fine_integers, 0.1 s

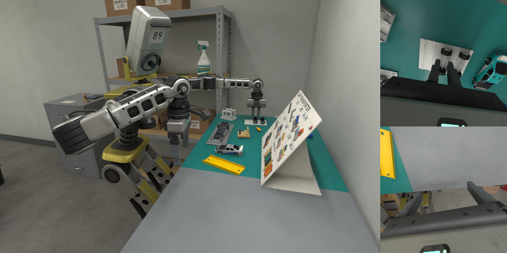R 302 -355 969, 0 0 -100, 0 -100 0, 110. L 593 386 836, 0 0 -100, 100 -7 0, 18. Base. Camera 460 -941 1294, -20 91 -37, 98 20 -4
30176,-35479,96872,31406,18,-3,11000,59303,38647,83618,22927,21425,30,1816,0,0,0

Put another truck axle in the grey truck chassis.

30165,-35482,96877,31407,20,1,11000,59291,38647,82486,22929,21409,49,1816,-9,1,0
